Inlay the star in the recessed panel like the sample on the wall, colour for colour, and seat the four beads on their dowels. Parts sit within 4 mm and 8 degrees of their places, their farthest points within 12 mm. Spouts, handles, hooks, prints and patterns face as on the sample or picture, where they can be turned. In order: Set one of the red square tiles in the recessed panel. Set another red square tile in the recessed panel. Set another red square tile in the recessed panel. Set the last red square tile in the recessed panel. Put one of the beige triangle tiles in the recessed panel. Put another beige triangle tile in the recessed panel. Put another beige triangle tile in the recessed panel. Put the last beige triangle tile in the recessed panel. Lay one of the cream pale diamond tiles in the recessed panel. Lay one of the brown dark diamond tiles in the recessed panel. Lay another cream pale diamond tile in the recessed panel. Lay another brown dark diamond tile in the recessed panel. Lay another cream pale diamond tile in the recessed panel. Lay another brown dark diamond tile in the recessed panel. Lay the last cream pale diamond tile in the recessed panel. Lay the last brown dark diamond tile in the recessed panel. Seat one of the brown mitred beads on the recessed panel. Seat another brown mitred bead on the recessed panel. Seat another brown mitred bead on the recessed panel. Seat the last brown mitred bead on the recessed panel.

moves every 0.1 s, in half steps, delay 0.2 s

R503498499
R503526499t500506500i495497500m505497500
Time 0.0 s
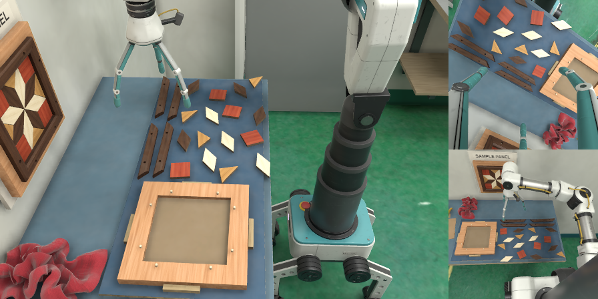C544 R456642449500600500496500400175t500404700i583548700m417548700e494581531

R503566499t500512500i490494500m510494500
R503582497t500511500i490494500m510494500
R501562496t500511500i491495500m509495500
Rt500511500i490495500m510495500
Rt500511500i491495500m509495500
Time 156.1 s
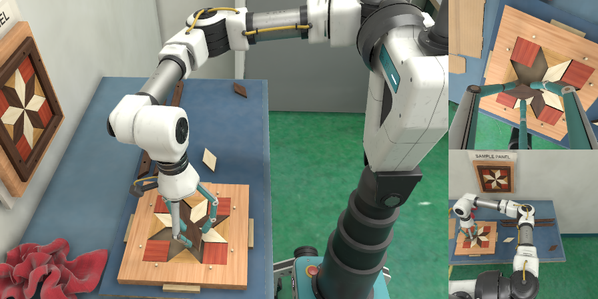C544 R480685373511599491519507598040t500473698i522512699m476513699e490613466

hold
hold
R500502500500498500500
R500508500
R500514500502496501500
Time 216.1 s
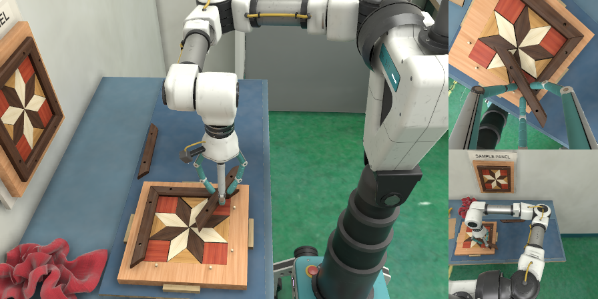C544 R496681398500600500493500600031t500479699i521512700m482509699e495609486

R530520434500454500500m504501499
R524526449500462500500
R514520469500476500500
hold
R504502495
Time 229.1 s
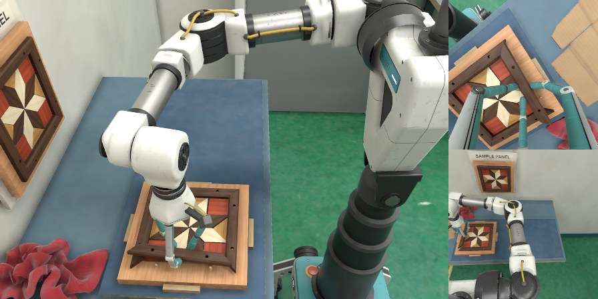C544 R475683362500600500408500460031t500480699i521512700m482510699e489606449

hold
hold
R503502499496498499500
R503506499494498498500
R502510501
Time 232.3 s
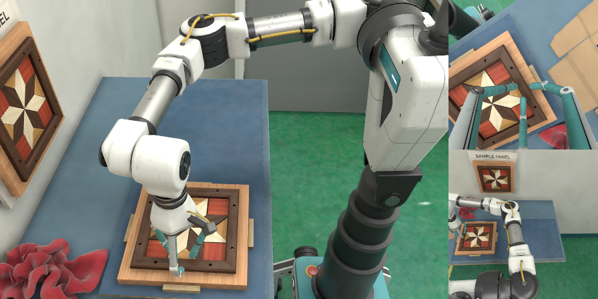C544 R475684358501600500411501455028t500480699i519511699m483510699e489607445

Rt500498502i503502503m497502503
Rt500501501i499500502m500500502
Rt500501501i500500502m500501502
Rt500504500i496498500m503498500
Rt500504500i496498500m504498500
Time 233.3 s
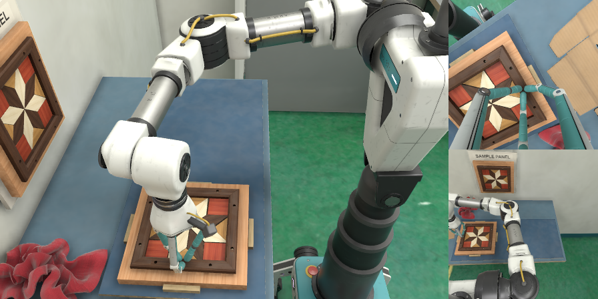C544 R475684358501600500411501455003t500492699i507504699m494504699e489607445

Ri496498500
R503502499t500501500i497498499m503498499
R503508499t500505498i492495497m507496497
R503514499
R501518498
R501520498i493496497
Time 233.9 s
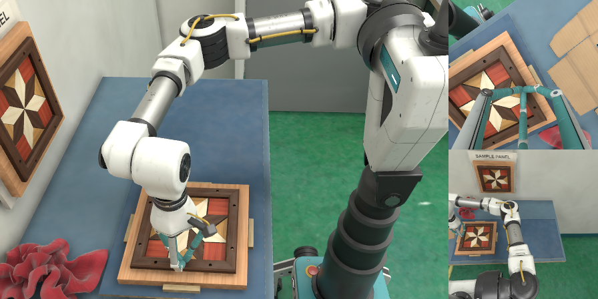C544 R475684358501600500411501455000t500494700i505503700m495503700e489607445

R501520498
R503524499
R503530499t500511496i486493494m514493494
R503530499t500525489i469483483m531483483
Rt500537481i455474470m545474470
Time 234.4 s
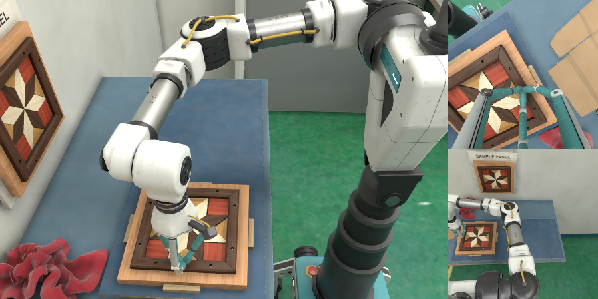C544 R475686358500600500410500455000t500494699i504502699m495502699e489608445

R500530500t500537480i454473469m546474469
hold
Rt500536481
Rt500497502i501500502m500501502
R501522503t500500502i499499502m502500502
R501494503
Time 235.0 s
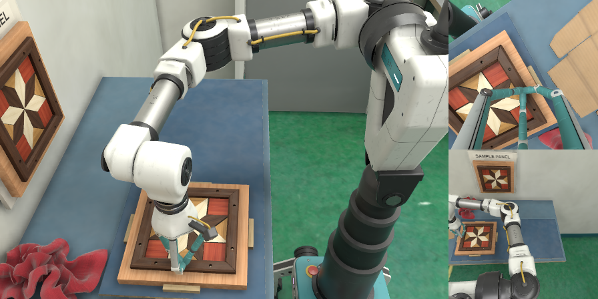C544 R475686357500600499411500455000t500495698i503502698m496501698e489608445

R501462503t500495501i506503501m495504501
R502444507t500489500i512506500m491506500
R504426512t500485500i515508500m487508500
R506410528t500484500i515508500m486508500
R505392543t500484500i513508500m485508500
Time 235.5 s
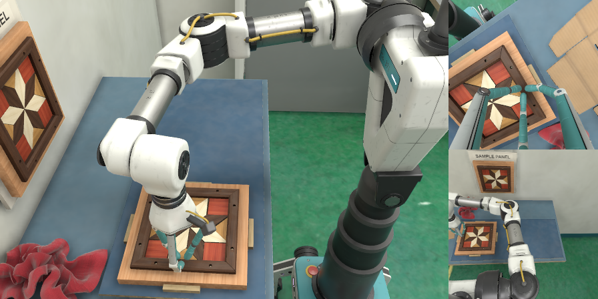C544 R475681358501600500411501455015t500486699i512507699m488507699e489606445

R506374552t500484500i513508500m485508500
R507370554t500484500i514508500m485508500
R507388543t500484500i515509500m486509500
R505416532t500488500i512507500m489507500
R504452519
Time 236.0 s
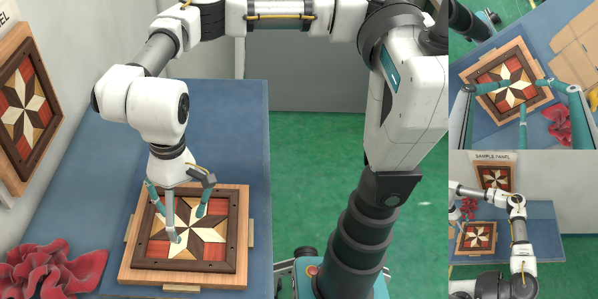C544 R476657368500600500410500455076t500455700i538522700m462522700e488592456

R502476507i502501500
hold
hold
hold
hold
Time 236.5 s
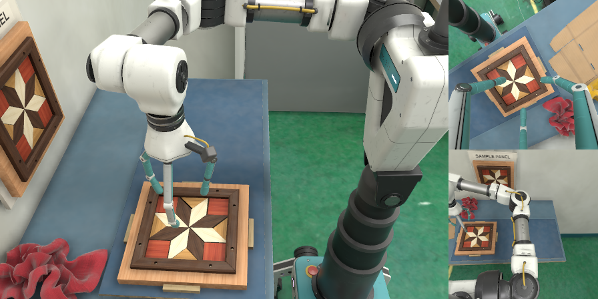C544 R476651371501600500411501455089t500449700i544526700m456526700e489589458

hold
hold
hold
hold
hold
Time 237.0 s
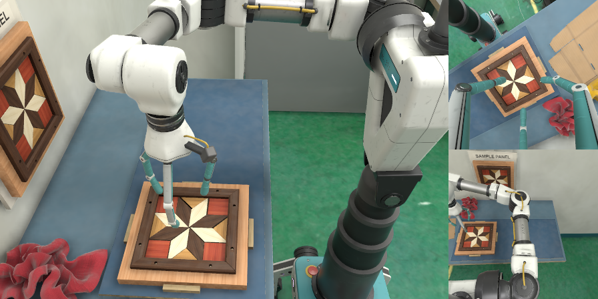C544 R476651371501600500411501455089t500449700i544526700m456526700e489589457

hold
hold
hold
hold
hold
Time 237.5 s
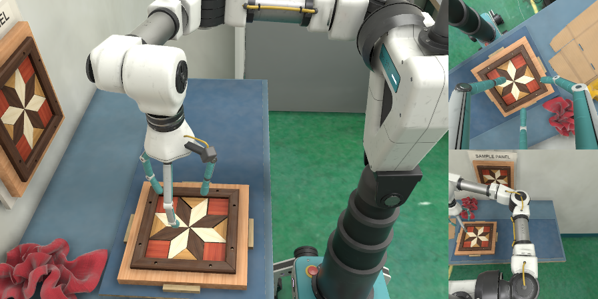C544 R476651371501600500411501455089t500449700i544526700m456526700e489589457

done
